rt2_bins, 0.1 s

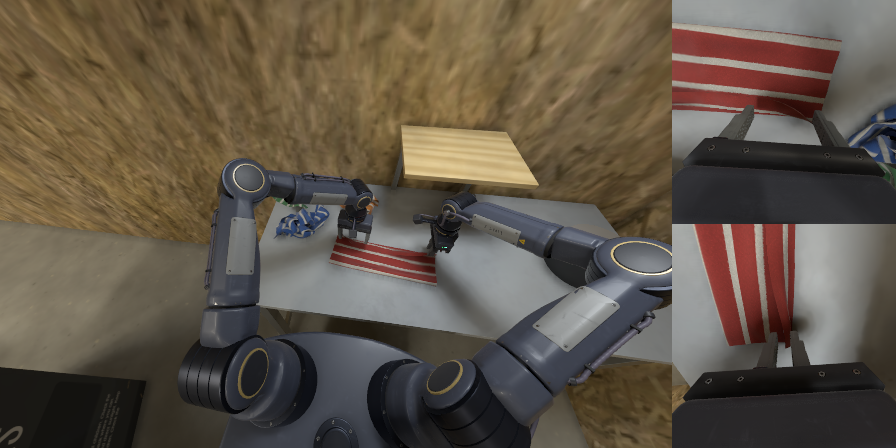R 500 -261 55, 0 1 -100, 100 -2 0, 18. L 519 12 47, 0 0 -100, 11 99 0, 85. Base. Head 8 52. Camera 48 9 728, 61 9 -79, 14 -99 0

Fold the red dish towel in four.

0 127 125 127 128 128 126 162 129 130 131 128 128 113 84 128 128 128 128 128
